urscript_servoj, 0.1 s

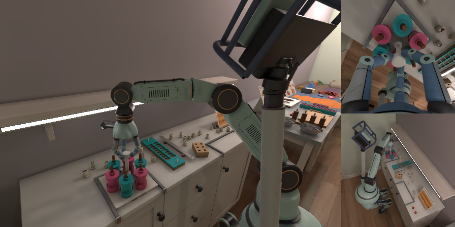R joints -52 28 60 -10 83 132, 384 438 154, 0 0 -100, 19 -98 0, 25, tips 0 -20 146, 21 4 146, -12 15 146. Torso joints 88. Base. Camera -152 686 573, 70 -61 -38, -64 -77 5
servoj([-0.9100, 0.4892, 1.0553, -0.1798, 1.4537, 2.3011])
rq_move(211)
set_thumb([0.000, -0.020, 0.146])
set_index([0.021, 0.004, 0.146])
set_middle([-0.012, 0.015, 0.146])
set_torso([0.088])
set_base([0.000, 0.000, 0.0000])

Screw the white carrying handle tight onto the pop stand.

servoj([-0.9094, 0.4898, 1.0467, -0.1805, 1.4615, 2.3088])
rq_move(235)
set_thumb([0.000, -0.018, 0.145])
set_index([0.018, 0.004, 0.144])
set_middle([-0.010, 0.012, 0.144])
set_base([0.000, 0.000, -0.0001])
